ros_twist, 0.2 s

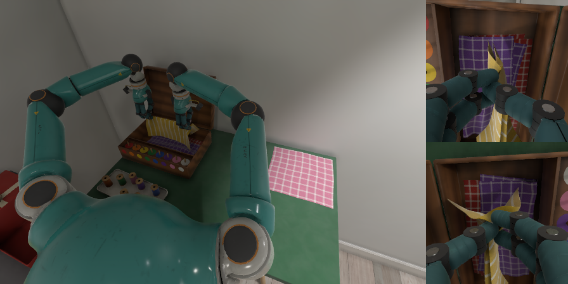R 569 63 932, 6 -1 -100, -99 14 -6, 0, tips 0 -7 144, 12 2 146, -12 4 146. L 599 248 937, 6 -1 -100, 99 -15 6, 0, tips 0 -6 141, 12 -7 143, -12 -4 145. Base. Camera -78 -223 1479, 71 19 -68, 24 -97 -3

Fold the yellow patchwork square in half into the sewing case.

right_twist: {linear: {x: 0.052, y: -0.005, z: -0.007}, angular: {x: -0.04, y: -0.21, z: 0.00}}
right_gripper: {position: 0.000}
right_thumb: {thumb_x: 0.000, thumb_y: 0.000, thumb_z: 0.000}
right_index: {index_x: 0.000, index_y: 0.000, index_z: 0.000}
right_middle: {middle_x: 0.000, middle_y: 0.000, middle_z: 0.000}
left_twist: {linear: {x: 0.049, y: -0.006, z: -0.005}, angular: {x: -0.02, y: -0.22, z: 0.00}}
left_gripper: {position: 0.000}
left_thumb: {thumb_x: 0.000, thumb_y: 0.000, thumb_z: 0.000}
left_index: {index_x: 0.000, index_y: 0.000, index_z: 0.000}
left_middle: {middle_x: 0.000, middle_y: 0.000, middle_z: 0.000}
cmd_vel: {linear: {x: 0.000, y: 0.000}, angular: {z: 0.00}}
